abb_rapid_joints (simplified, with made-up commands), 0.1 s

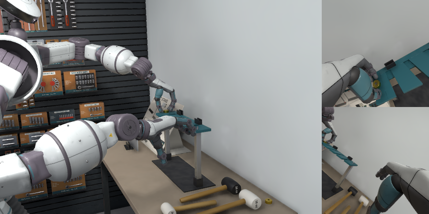R joints -16 57 29 130 52 -28 12, 563 -422 301, 55 15 -82, 79 21 57, 119, tips 21 -14 152, 30 130 154, 6 130 155. L joints 115 47 -107 107 54 -64 76, 766 176 292, 0 0 -100, -100 -7 0, 34, tips 21 -30 153, 30 -85 154, 6 -85 154. Torso joints 512. Base. Camera 114 -1455 693, 35 91 -22, 93 -37 -4
T_ROB_R: MoveAbsJ [-16.4,57.4,28.7,130.1,51.7,-27.7,11.9], v10, fine, tool0;
T_ROB_R: g_MoveTo 119.0;
T_ROB_R: Set_thumb [21.3,-13.6,151.9];
T_ROB_R: Set_index [29.9,129.6,153.6];
T_ROB_R: Set_middle [5.8,130.3,154.5];
T_ROB_L: MoveAbsJ [114.9,47.0,-106.9,106.5,54.3,-63.5,75.7], v10, fine, tool0;
T_ROB_L: g_MoveTo 34.4;
T_ROB_L: Set_thumb [21.0,-30.3,153.1];
T_ROB_L: Set_index [29.7,-85.2,154.4];
T_ROB_L: Set_middle [5.8,-84.9,154.0];
Set_torso [512.2];
Set_base [0.0,0.0,0.0];

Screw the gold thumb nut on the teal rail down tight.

T_ROB_R: MoveAbsJ [-16.4,57.4,28.6,130.1,51.7,-27.6,11.9], v10, fine, tool0;
T_ROB_R: Set_thumb [21.2,-13.5,151.9];
T_ROB_R: Set_index [30.0,129.5,153.6];
T_ROB_R: Set_middle [5.7,130.2,154.5];
T_ROB_L: MoveAbsJ [114.7,43.0,-106.8,105.6,53.4,-75.8,92.5], v200, fine, tool0;
T_ROB_L: g_MoveTo 35.6;
T_ROB_L: Set_thumb [22.0,-30.2,153.1];
T_ROB_L: Set_index [29.6,-85.2,154.1];
T_ROB_L: Set_middle [5.9,-85.4,153.8];
Set_base [0.0,-0.1,0.0];
